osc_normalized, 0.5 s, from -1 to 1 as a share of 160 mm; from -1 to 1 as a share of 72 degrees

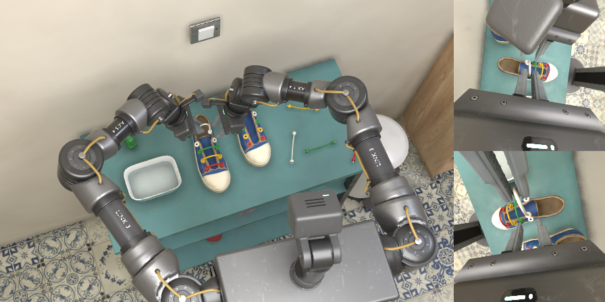R 584 56 955, -1 35 -94, 100 3 0, 27. L 581 115 1004, 1 -49 -87, -100 -3 0, 10. Base. Camera -175 261 2674, 37 -11 -92, -23 -97 3

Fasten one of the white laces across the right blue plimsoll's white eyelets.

[0.004, -0.010, 0.006, -0.040, -0.003, 0.000, 0.50, 0.000, 0.000, 0.000, 0.000, 0.000, 0.000, 1.00, 0.000, 0.000, 0.000]
